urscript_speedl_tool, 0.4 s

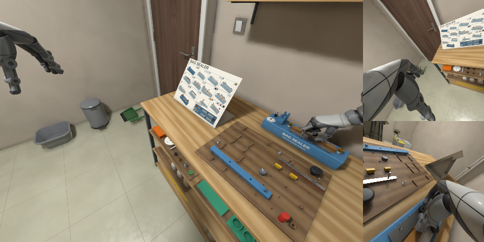R 604 494 454, -4 100 3, -86 -5 50, 13, tips 16 30 123, 18 71 123, 6 47 80, -11 43 71. L -373 155 357, 0 100 0, -6 0 -100, 104, tips 9 10 133, 25 -112 135, 6 -113 135, -11 -113 131. Base. Camera 568, 0 65 76, 100 0 0

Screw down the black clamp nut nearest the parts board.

speedl(in_tool([0.002, -0.001, -0.001, 0.00, 0.00, 0.00]), a=5) # right
rq_move(225) # right
set_thumb([0.002, 0.002, -0.001]) # right
set_index([0.000, 0.000, 0.000]) # right
set_middle([0.000, 0.000, 0.000]) # right
set_ring([0.000, 0.000, 0.000]) # right
speedl(in_tool([0.000, 0.003, -0.001, 0.00, 0.00, 0.00]), a=5) # left
rq_move(0) # left
set_thumb([0.000, 0.000, 0.000]) # left
set_index([0.000, 0.000, 0.000]) # left
set_middle([0.000, 0.000, 0.000]) # left
set_ring([0.000, 0.000, 0.000]) # left
set_base([0.000, 0.000, 0.000])
